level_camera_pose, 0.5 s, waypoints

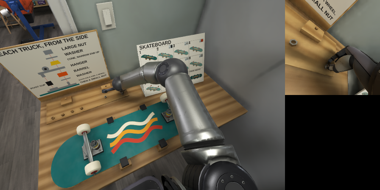R -125 617 509, 0 100 0, -5 0 100, 4, tips 12 26 106, 13 49 106, 5 36 62, -8 34 55. Base. Head -25 52. Camera 636, 0 79 62, 100 0 0
R469654377500600500495500600004t500500500i500500500m500500500r500500500 B500500500 E500500

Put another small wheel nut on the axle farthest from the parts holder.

R469651378500600500495500600000t502515495i502488495m500500495r500500497
